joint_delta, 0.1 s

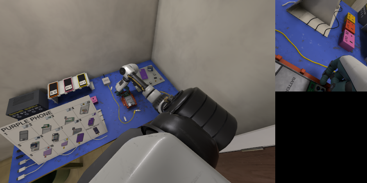R joints 13 26 88 58 -92 -63, 421 -306 34, -11 -4 -99, 39 92 -8, 5, tips 18 33 106, 19 60 108, 6 45 63, -10 43 56, -22 41 51. Torso joints 425. Base. Head -47 55. Camera 42 -57 717, 39 -41 -82, -73 -68 0

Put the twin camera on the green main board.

R500502504502498503501t500499501i500500500m500500500r500500500l500500500 B500500500
